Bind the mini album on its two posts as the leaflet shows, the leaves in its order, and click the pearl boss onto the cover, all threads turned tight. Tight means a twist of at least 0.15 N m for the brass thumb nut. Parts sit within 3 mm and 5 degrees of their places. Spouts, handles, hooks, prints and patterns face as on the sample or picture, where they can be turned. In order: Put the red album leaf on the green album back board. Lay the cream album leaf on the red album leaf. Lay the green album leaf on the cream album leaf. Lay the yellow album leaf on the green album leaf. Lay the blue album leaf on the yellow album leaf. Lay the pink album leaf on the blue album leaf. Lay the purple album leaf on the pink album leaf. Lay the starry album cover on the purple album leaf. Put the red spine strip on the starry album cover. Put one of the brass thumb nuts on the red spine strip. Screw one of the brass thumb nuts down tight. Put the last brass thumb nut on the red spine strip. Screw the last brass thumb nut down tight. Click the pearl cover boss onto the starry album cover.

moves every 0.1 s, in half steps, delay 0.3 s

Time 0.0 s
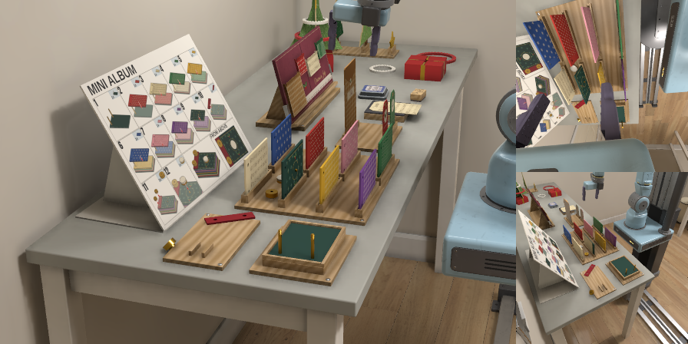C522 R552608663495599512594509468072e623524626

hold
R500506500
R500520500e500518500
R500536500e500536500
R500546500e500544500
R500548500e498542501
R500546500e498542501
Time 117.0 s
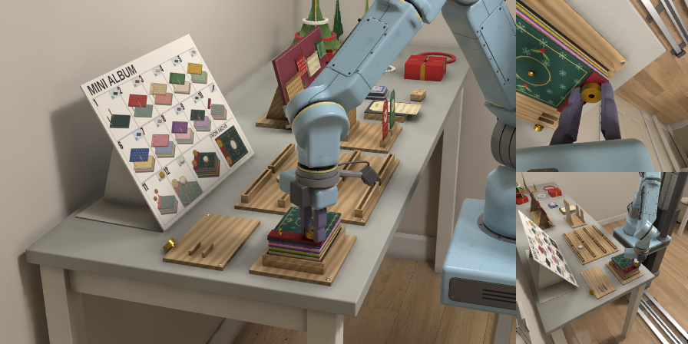C522 R519657562499600500537500407023e577557592

R491502501500606500500
R491502504499608498500
R493502504499606498500
R494502506499606498500
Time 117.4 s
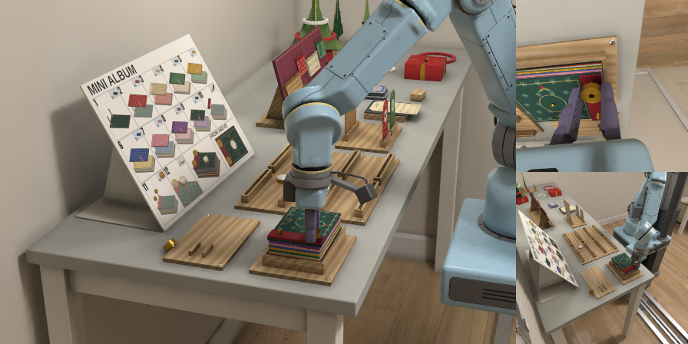C522 R516657563499600499458499409023e579559585

R495502508499606498500
R498502508501608497500
R500502507502606499500e517518460
R503502508500608500500
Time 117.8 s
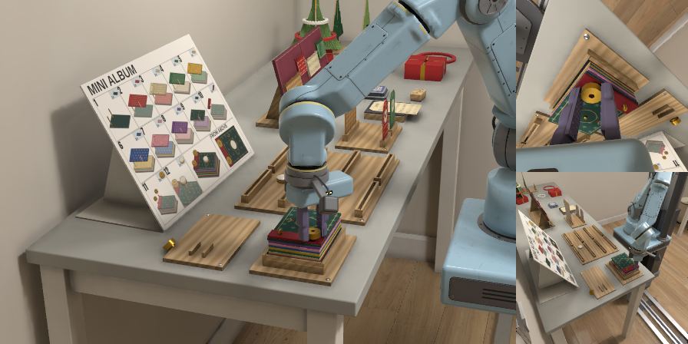C522 R515657564499600499405499468023e582561579

R504502507500608500500
R506502506499606498500
R508502505499606498500
R509502504499606498500
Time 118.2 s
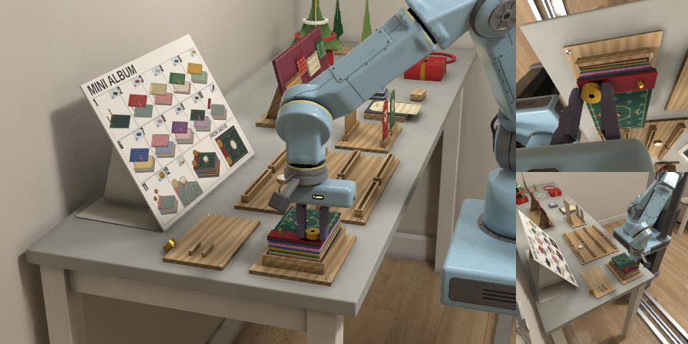C522 R515657567499600500417499556023e586565571

R508504502500604500500e523532450
R507504500500584500500
R504502500500560500500
R502502499499532498500
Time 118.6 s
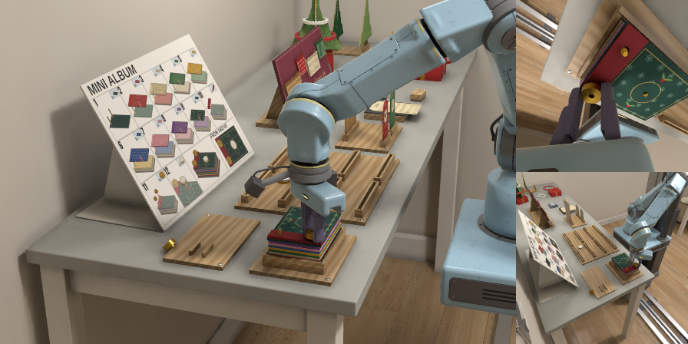C522 R517657568500600500473500596023e590570561

hold
R499502498500502500500
hold
hold
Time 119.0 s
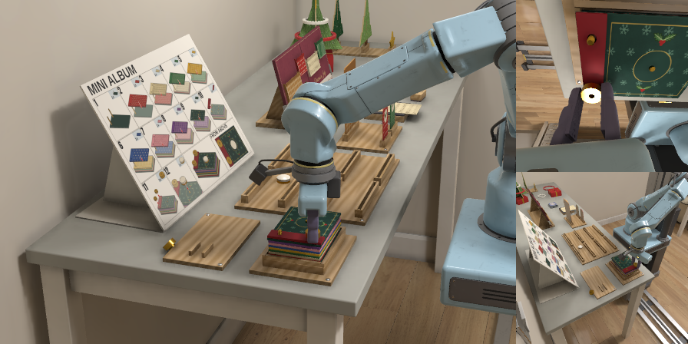C522 R518657568500600500511500599023e592573557

R498502501498498501510
R498502501498494501500
R497502502500476500500
R494502502500452500500
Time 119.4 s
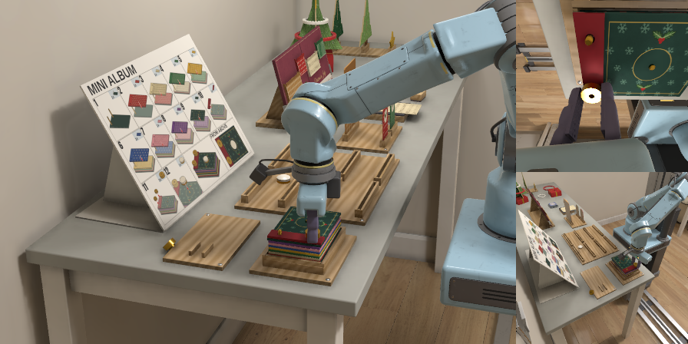C522 R518657568500600500512500599023e592573557

R491502501500424500500
R487502499500402500500
R488500496500394500500
R488500493498392501500
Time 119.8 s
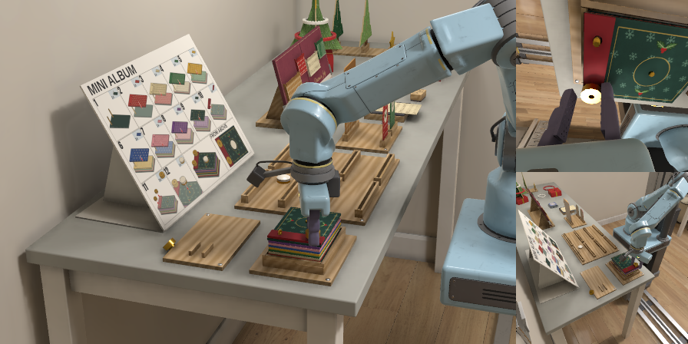C522 R517658568499600500478500597033e590570562

R492500491498394501500
R492500488500394500500
R496498486500392500500
R499500487500394500500
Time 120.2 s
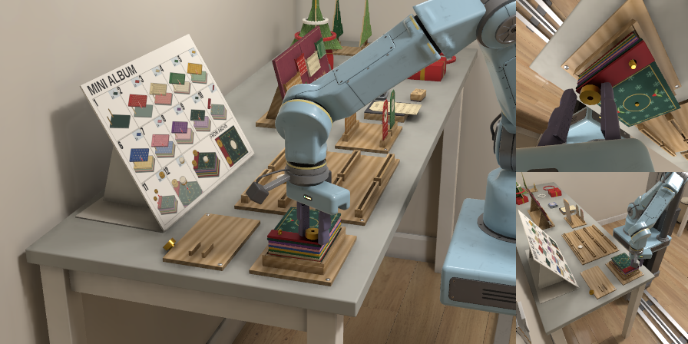C522 R514658567499600499414500550033e585564572

R501500487501394502500
R504500488501392502500
R507498488500392500500
R510500489500396500500
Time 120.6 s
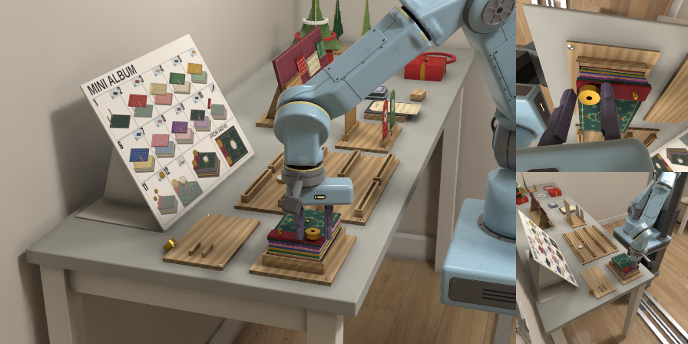C522 R514658564499600500404499472033e581562579

R512500492500394500500
R514500496500394500500e495492525
R513500499500394500500e495492525
R513500499500394500500e492492529
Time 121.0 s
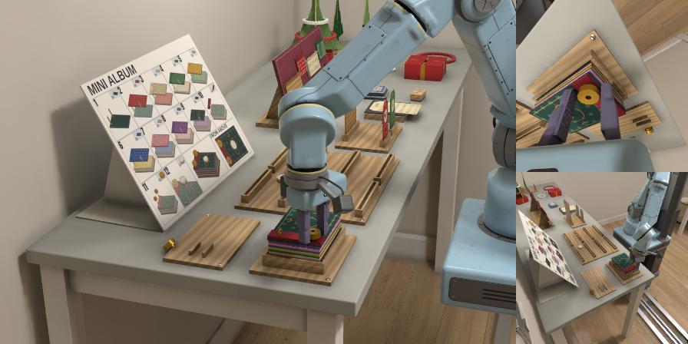C522 R516658562499600500455500411033e578559586

R512498504498394501500e492490531
R512500504498394501500
R512500507500392500500
R509500511500394500500
